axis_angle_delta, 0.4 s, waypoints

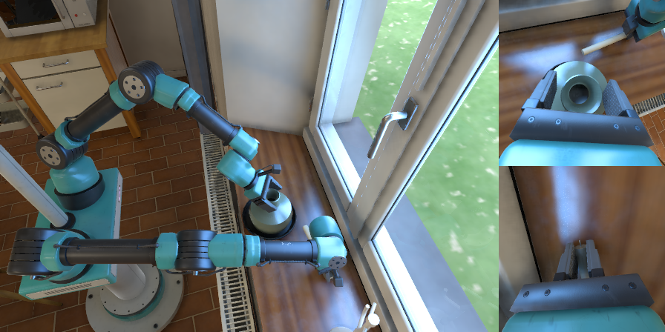R 868 -390 22, 13 -33 -94, -99 -12 -9, 18. L 736 -144 149, 65 -32 -69, -44 -90 0, 76. Camera 557 -706 1043, 11 62 -78, 98 -20 -2

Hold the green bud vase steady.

right position: 0.0 0.0 0.3; rotation: -0.40 0.27 0.87 0.9; gripper: 0.0
left position: 0.0 0.0 0.1
